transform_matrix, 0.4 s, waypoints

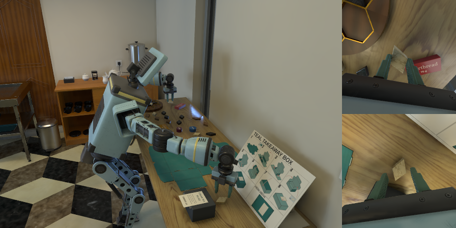R 419 -753 55, 0 0 -100, 71 -71 0, 52. L 492 480 74, 0 0 -100, 99 13 0, 35. Base. Camera -75 -1609 880, 24 88 -40, 96 -27 0
right matrix: 0.708 0.706 0.001 0.419 0.706 -0.708 0.000 -0.753 0.001 0.001 -1.000 0.055; gripper: 0.052
left matrix: -0.131 0.991 -0.001 0.492 0.991 0.131 0.002 0.480 0.002 0.000 -1.000 0.074; gripper: 0.035
base: 0.000 0.000 0.000

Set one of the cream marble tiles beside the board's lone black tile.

right matrix: 0.708 0.706 0.001 0.419 0.706 -0.708 -0.001 -0.753 0.000 0.001 -1.000 0.055
left matrix: 0.246 0.969 -0.003 0.419 0.969 -0.246 0.001 0.559 0.000 -0.003 -1.000 0.073; gripper: 0.000
